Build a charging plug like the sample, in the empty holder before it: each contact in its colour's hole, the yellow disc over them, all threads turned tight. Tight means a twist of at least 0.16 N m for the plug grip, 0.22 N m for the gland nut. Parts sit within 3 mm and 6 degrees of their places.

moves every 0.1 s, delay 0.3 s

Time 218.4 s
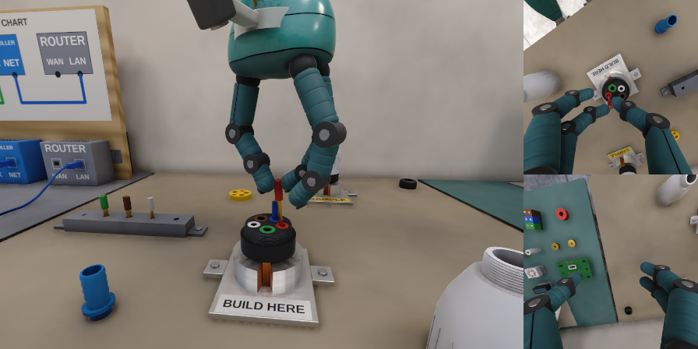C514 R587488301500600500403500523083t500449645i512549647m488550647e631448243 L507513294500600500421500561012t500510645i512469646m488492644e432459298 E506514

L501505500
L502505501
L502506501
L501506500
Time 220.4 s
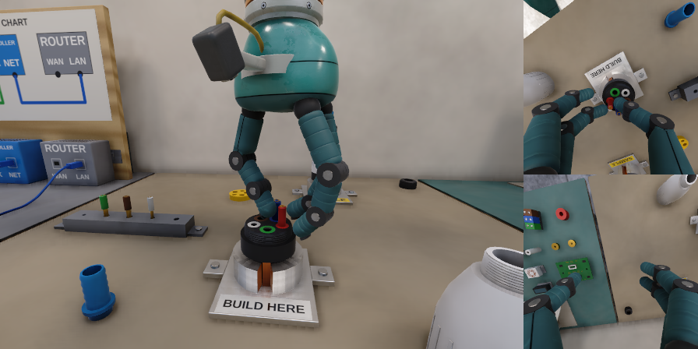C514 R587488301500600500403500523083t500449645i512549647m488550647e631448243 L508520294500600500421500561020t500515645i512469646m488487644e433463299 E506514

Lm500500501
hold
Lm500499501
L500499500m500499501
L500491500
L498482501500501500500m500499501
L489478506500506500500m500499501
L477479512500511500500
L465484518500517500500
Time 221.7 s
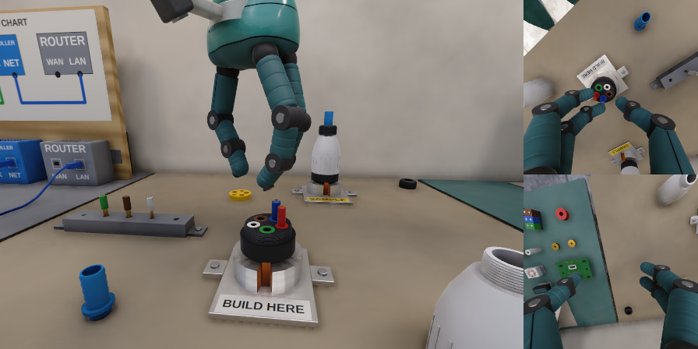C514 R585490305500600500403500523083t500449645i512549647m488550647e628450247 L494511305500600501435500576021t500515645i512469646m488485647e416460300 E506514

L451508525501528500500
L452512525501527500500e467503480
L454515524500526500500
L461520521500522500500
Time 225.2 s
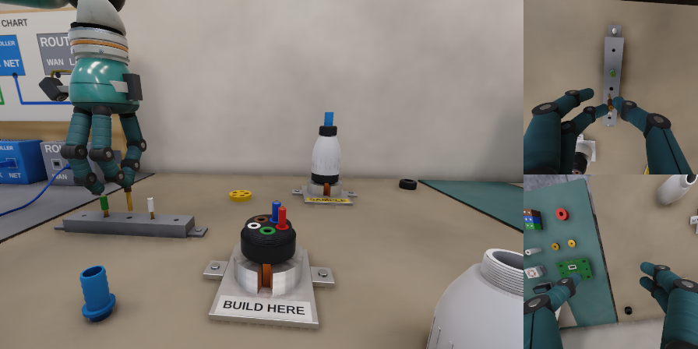C514 R587488301500600500403500523083t500449645i512549647m488550647e631448243 L457517321501600501510499600014t500511645i512469646m488491644e394462282 E506514

L545482479500502500500
L546485479499502500500
L546489479500502500500
L546493479500502500500
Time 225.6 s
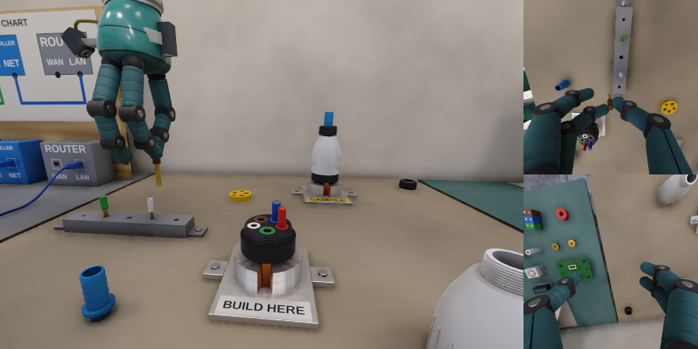C514 R589488302500600500403500524083t500449645i512549647m488550647e632448243 L476507314500600500514500599014t500511645i512469646m488491644e407458291 E506514

L542500480
L536506483
L522513490500501499500
L509517496
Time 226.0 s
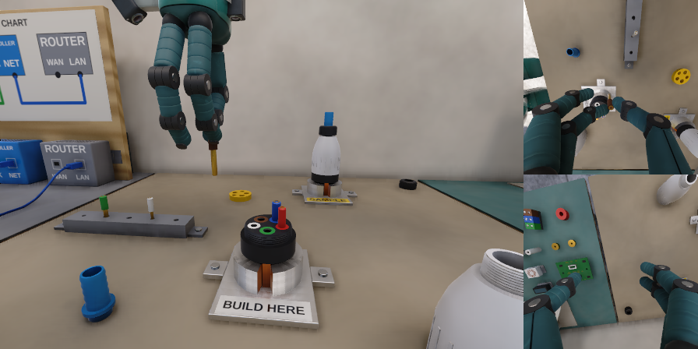C514 R589488302500600500403500524083t500449645i512549647m488550647e632448243 L496502305500600500517500599014t500511645i512469646m488491644e424456298 E506514

L502517499
L500512500500500500500
hold
hold
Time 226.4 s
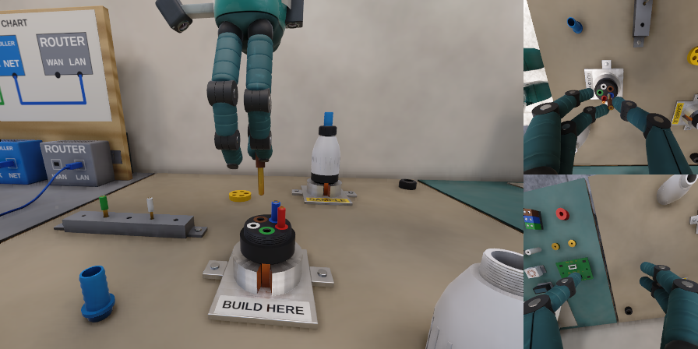C514 R585490305500600500403500523083t500449645i512549647m488550647e628450247 L500510304500600500517500599014t500511645i512469646m488491644e425461302 E506514

L500500500
hold
hold
hold
hold
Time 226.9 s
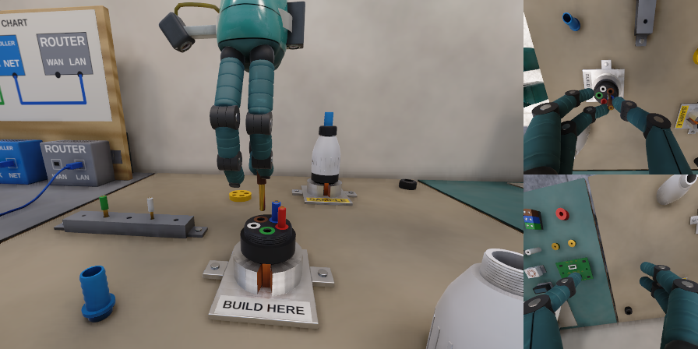C514 R587488301500600500403500523083t500449645i512549647m488550647e631448243 L503510299500600500517500599014t500511645i512469646m488491644e428460297 E506514

L500501501
L499503502
L499505502
L499505501
L499505501
hold
L500502500
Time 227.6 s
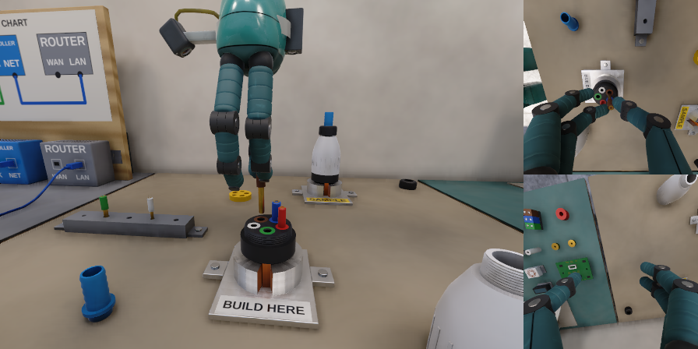C514 R587488301500600500403500523083t500449645i512549647m488550647e631448243 L502512300500600500517500599014t500511645i512469646m488491644e427461297 E506514

L500502500
L500503500
L500502500
L500502499
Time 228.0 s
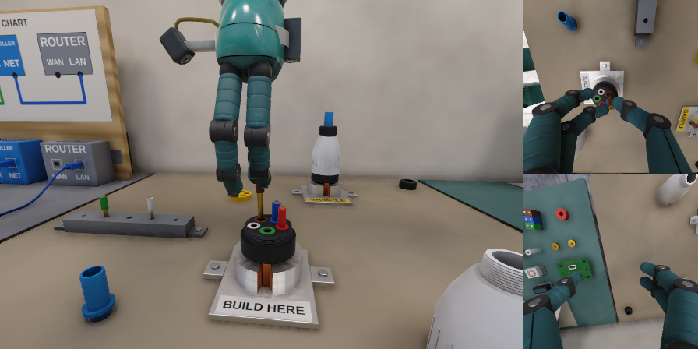C514 R587488301500600500403500523083t500449645i512549647m488550647e631448243 L502513300500600500517500599014t500511645i512469646m488491644e427462297 E506514

L500504499
L501505499
L501505499
L500505499
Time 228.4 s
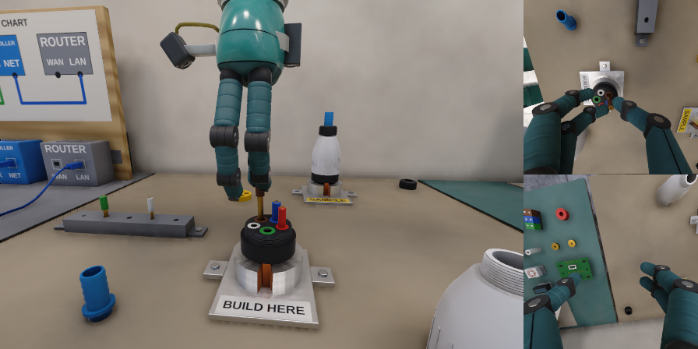C514 R587488301500600500403500523083t500449645i512549647m488550647e631448243 L502514300500600500517500599014t500511645i512469646m488491644e427463297 E506514

L500506499
L500506499
L501506499
L500506499
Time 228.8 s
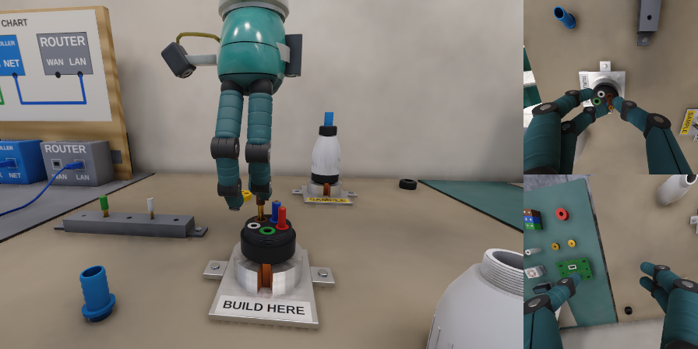C514 R589488302500600500403500524083t500449645i512549647m488550647e632448243 L504517301500600500517500598014t500511645i512469646m488491644e428464300 E506514

L500505500
L500505500
hold
hold
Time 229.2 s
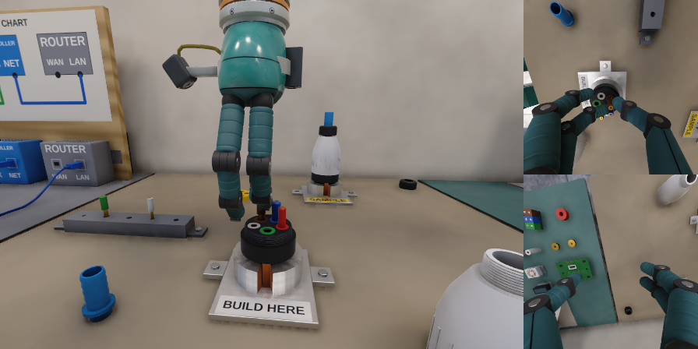C514 R587488301500600500403500523083t500449645i512549647m488550647e631448243 L503519299500600500517500599014t500511645i512469646m488491644e427465298 E506514

L500500500
hold
Lt500503500m500498500
Lt500502499
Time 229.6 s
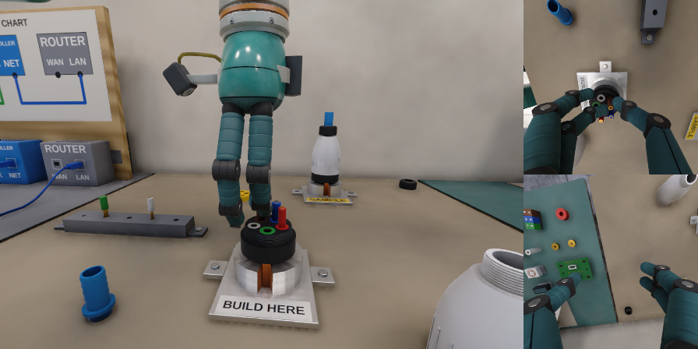C514 R587488301500600500403500523083t500449645i512549647m488550647e631448243 L503520299501600500517500599014t500511645i512469646m488491644e427466298 E506514

Lt500502499
Lt500502500m500498500
Lm500498500
Lt500502501m500496501
Lm500498501
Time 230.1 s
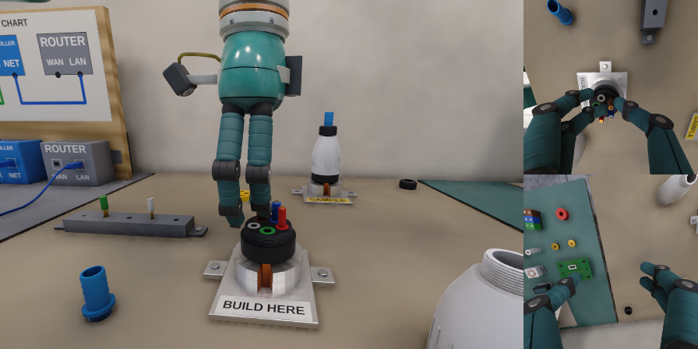C514 R587488301500600500403500523083t500449645i512549647m488550647e631448243 L503520299501600500517500599017t500513644i512469646m488489644e427466298 E506514

hold
hold
Lm500500501
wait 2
L500491500m500500501
L498482501
L491479505
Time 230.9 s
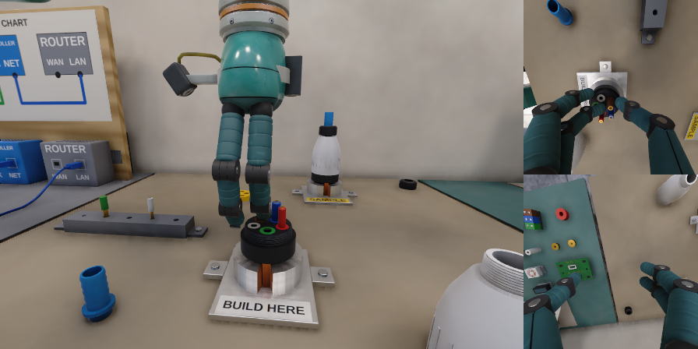C514 R587488301500600500403500523083t500449645i512549647m488550647e631448243 L503520299501600500517500599020t500515645i512469646m488486646e427466298 E506514

L481481510500499500500
L469486517500498500500
L459494523500498500500
L455501525499498500500e461497485
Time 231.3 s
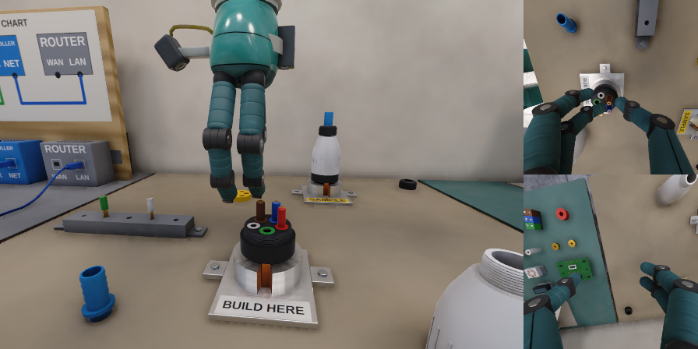C514 R585490305500600500403500523083t500449645i512549647m488550647e628450247 L496514306500600500516500599021t500515645i512469646m488486647e421464301 E506514

L454506525500498500500
L455511524500498500500
L457516523500498500500
L464520520500498500500
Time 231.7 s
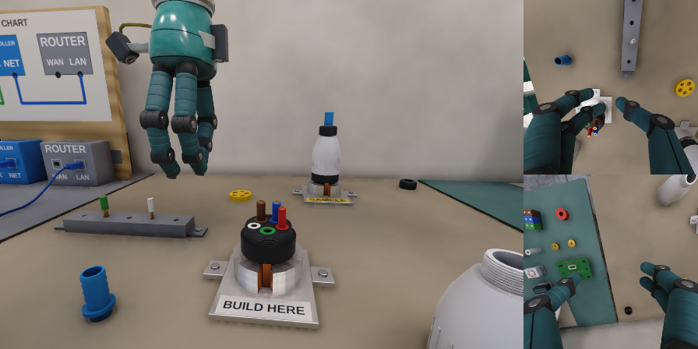C514 R589488302500600500403500524083t500449645i512549647m488550647e632448243 L482512314500600500514500599021t500515645i512469646m488486647e409460293 E506514

L472523515
L485523508
L495519503501499501500
L500515501
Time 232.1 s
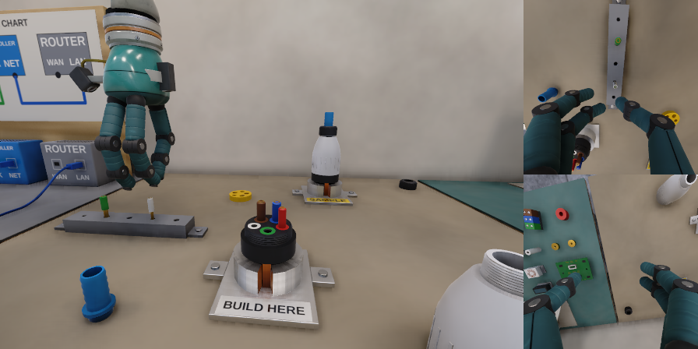C514 R582488306500600500403500523083t500449645i512549647m488550647e626448248 L459520326501600499511500599021t500515645i512469646m488486647e392464291 E506514

L501510500
L500506499
hold
L500500500
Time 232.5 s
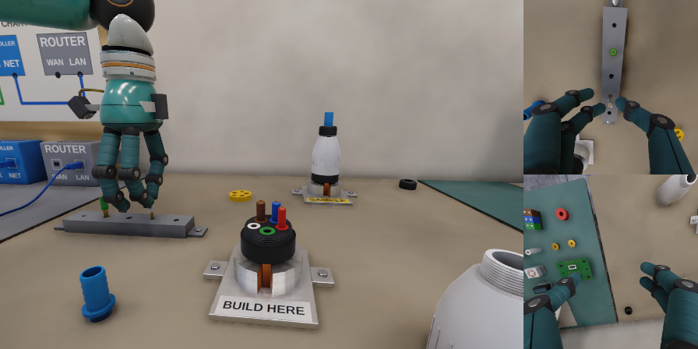C514 R589488302500600500403500524083t500449645i512549647m488550647e632448243 L465527323500600500511500599021t500515645i512469646m488486647e398467287 E506514

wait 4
Lt500495499m500505498
hold
Lt500495499m500505498
Lt500495499m500505498
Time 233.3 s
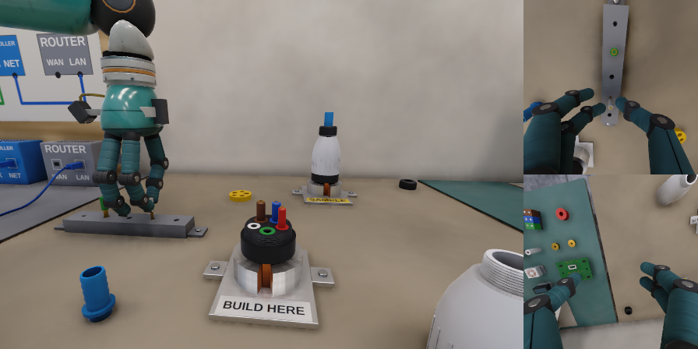C514 R587488301500600500403500523083t500449645i512549647m488550647e631448243 L463527321500600500510500600019t500514645i512469646m488487646e397467285 E506514

Lt500495499
Lm500505498
Lt500495498
hold
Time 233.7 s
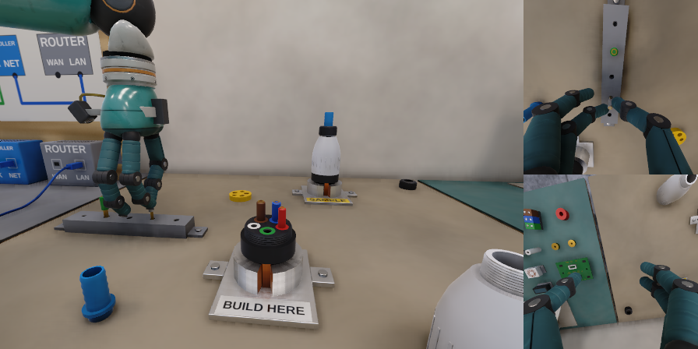C514 R587488301500600500403500523083t500449645i512549647m488550647e631448243 L463527321500600500510500600012t500509644i512469646m488491645e397467285 E506514

hold
L500492500
L501484500
L505476497500499500500
